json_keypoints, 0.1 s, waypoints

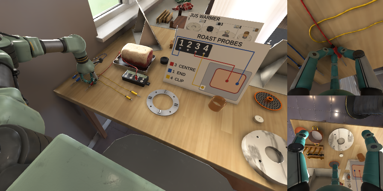R 335 -430 1123, 0 0 -100, 42 91 0, 142, tips 0 -82 147, 71 41 147, -71 41 147. L 453 551 876, 0 0 -100, 1 -100 0, 10, tips 0 16 147, 9 -8 145, -8 -7 144. Base. Head 25 51. Camera 93 32 1416, 57 27 -78, 43 -90 0
{"right": {"points": [335.1, -429.8, 1242.7, 300.6, -503.0, 1122.6, 369.1, -356.1, 1122.8], "thumb": [0.0, -81.8, 146.7], "index": [70.7, 40.8, 146.7], "middle": [-70.7, 40.8, 146.7]}, "left": {"points": [453.8, 550.9, 996.0, 453.6, 536.1, 876.0, 453.2, 565.7, 876.0], "thumb": [0.0, 15.9, 147.0], "index": [8.5, -7.5, 145.2], "middle": [-8.5, -7.3, 144.3]}, "base": [0.0, 0.0, 0.000], "head": [0.441, 0.890]}

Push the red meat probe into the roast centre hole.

{"right": {"points": [334.7, -430.2, 1243.1, 300.1, -502.7, 1122.7, 368.5, -355.8, 1123.6]}, "left": {"points": [453.0, 550.9, 1015.8, 452.8, 541.1, 895.8, 452.6, 561.1, 895.8], "thumb": [0.0, 9.6, 144.3], "index": [6.3, -3.5, 143.5], "middle": [-7.1, -4.0, 143.2]}, "base": [0.0, 0.3, 0.000]}
